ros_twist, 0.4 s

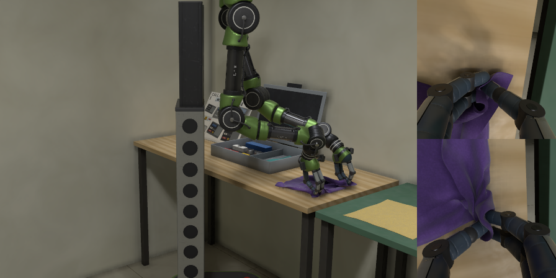R 396 -180 28, 26 -9 -96, 55 -81 22, 0, tips 0 -5 144, 12 7 145, -12 6 146. L 563 -61 29, 27 -9 -96, 56 -80 23, 0, tips 0 2 145, 12 -5 146, -12 -9 148. Base. Camera -73 -2202 712, 1 97 -23, 100 -1 0

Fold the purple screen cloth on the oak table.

right_twist: {linear: {x: 0.000, y: 0.000, z: 0.047}, angular: {x: 0.00, y: 0.00, z: 0.00}}
right_gripper: {position: 0.041}
right_thumb: {thumb_x: 0.000, thumb_y: -0.091, thumb_z: 0.024}
right_index: {index_x: 0.000, index_y: 0.069, index_z: 0.015}
right_middle: {middle_x: 0.000, middle_y: 0.080, middle_z: 0.016}
left_twist: {linear: {x: 0.000, y: 0.002, z: 0.047}, angular: {x: 0.00, y: 0.00, z: 0.00}}
left_gripper: {position: 0.042}
left_thumb: {thumb_x: 0.000, thumb_y: 0.105, thumb_z: 0.026}
left_index: {index_x: 0.000, index_y: -0.083, index_z: 0.018}
left_middle: {middle_x: 0.000, middle_y: -0.085, middle_z: 0.018}
cmd_vel: {linear: {x: 0.000, y: 0.000}, angular: {z: 0.000}}
